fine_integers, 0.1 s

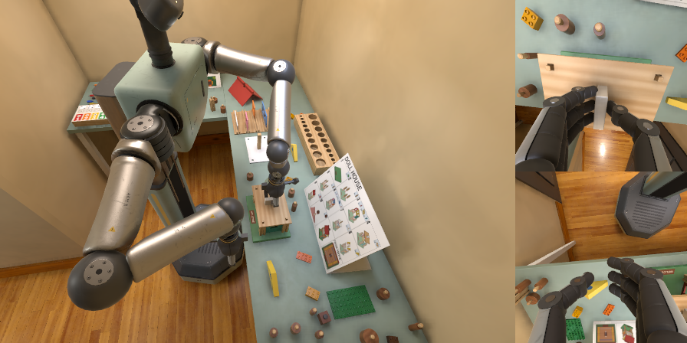R 297 -373 190, 0 0 -100, -25 97 0, 20, tips 0 -20 145, 23 18 146, 0 18 147, -23 18 146. L 423 -111 154, -3 6 -100, 28 -96 -6, 10, tips 0 14 144, 23 -14 146, 0 -14 146, -23 -14 146. Base. Camera 405 -679 1035, -5 63 -78, 99 11 2
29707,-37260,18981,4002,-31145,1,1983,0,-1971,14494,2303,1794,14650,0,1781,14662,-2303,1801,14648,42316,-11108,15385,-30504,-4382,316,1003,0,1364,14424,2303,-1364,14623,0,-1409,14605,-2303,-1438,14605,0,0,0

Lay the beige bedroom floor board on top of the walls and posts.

29702,-37257,18983,4003,-31145,-2,2057,0,-2030,14426,2303,1769,14647,0,1844,14657,-2303,1741,14642,42302,-11144,14900,-30508,-4389,318,0,0,-853,13315,2303,106,13962,0,-29,14021,-2303,-53,14017,7,-14,-1
